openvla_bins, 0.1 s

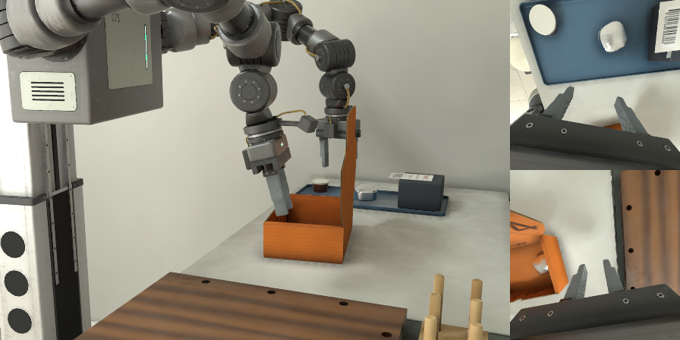R 50 63 1007, 25 96 13, -24 20 -95, 30. L 224 -16 1520, 5 97 23, 75 11 -65, 75. Base. Camera 410, 0 -98 -20

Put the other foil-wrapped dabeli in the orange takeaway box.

128 128 128 128 128 128 70 133 128 133 130 143 130 174 128 128 128
